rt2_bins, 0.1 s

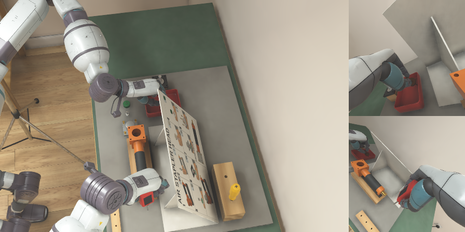R 732 -127 270, 0 1 -100, 84 54 1, 35, tips 23 29 153, 31 84 155, 6 84 154. L 746 307 101, 39 15 -91, -84 -36 -41, 0, tips 22 -44 153, 24 -72 155, 9 -55 83. Base. Camera 816 -545 1465, -1 50 -87, 100 4 2

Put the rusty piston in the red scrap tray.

0 128 128 128 128 128 128 210 128 128 128 128 128 128 128 128 128 126 136 126 128 128 128 255 128 128 128 128 128 128 128 128 128 128 128 128
